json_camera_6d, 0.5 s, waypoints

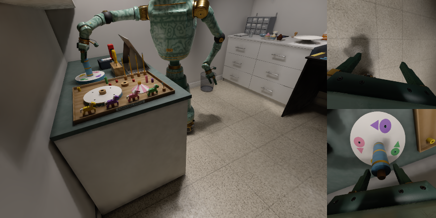R -598 -370 1124, -28 83 48, 19 54 -82, 64. L 537 -278 1611, 46 84 29, 13 26 -96, 110. Base. Camera 1233, -6 -83 -55
{"right": {"position": [-0.598, -0.370, 1.124], "rotation": [0.943, 0.137, 0.304, 0.187, 0.535, -0.824], "gripper": 0.064}, "left": {"position": [0.537, -0.278, 1.611], "rotation": [0.877, -0.480, -0.008, 0.133, 0.258, -0.957], "gripper": 0.110}, "base": [0.000, 0.000, 0.000]}

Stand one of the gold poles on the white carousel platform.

{"right": {"position": [-0.568, -0.419, 1.081], "rotation": [0.933, 0.138, 0.333, 0.213, 0.535, -0.818], "gripper": 0.064}, "left": {"position": [0.537, -0.278, 1.611], "rotation": [0.877, -0.480, -0.008, 0.133, 0.258, -0.957], "gripper": 0.110}, "base": [0.000, 0.000, 0.000]}
